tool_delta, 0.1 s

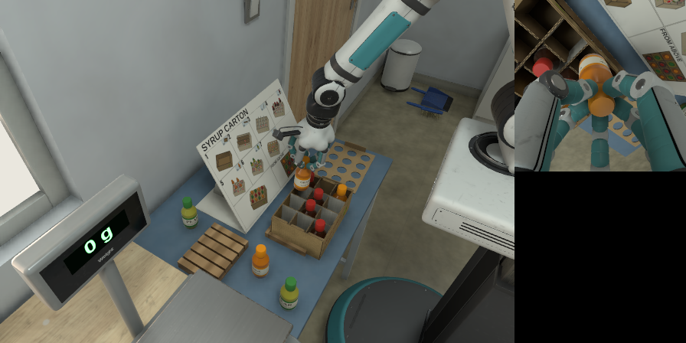R 139 666 748, -9 99 14, 61 -6 79, 19, tips 0 -18 146, 17 -6 146, 10 15 146, -10 14 146, -16 -5 145. Base. Camera 870, 1 69 73, 100 -1 0

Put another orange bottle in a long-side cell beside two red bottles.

R496499503501500501485t500521487i471512477m483473477r520477479l526510481 B500500500
